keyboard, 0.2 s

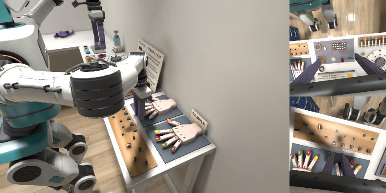R -24 491 529, 0 100 0, -49 0 87, 24. L -248 286 889, 0 100 0, -46 0 89, 128. Base. Camera 556, 0 59 81, 100 0 0

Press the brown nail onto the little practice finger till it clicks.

R> a14 r1 s41 e2
